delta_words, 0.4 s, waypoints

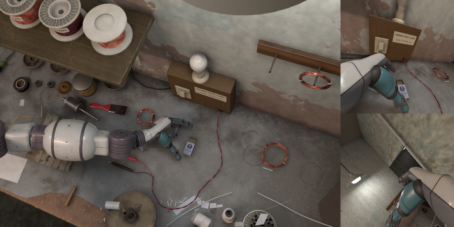R -57 626 -251, -10 17 98, 97 -21 14, 119, tips 21 -14 152, 30 130 154, 6 130 155. L -150 1376 437, 67 70 -24, -34 0 -94, 76, tips 21 9 153, 22 -121 155, 8 -55 93. Camera 1417, -13 92 37, 99 14 0

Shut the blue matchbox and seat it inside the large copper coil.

R right 0 L right 6 down 6 near 6 tipaway 0 close 13t500491501i500506500m500500500
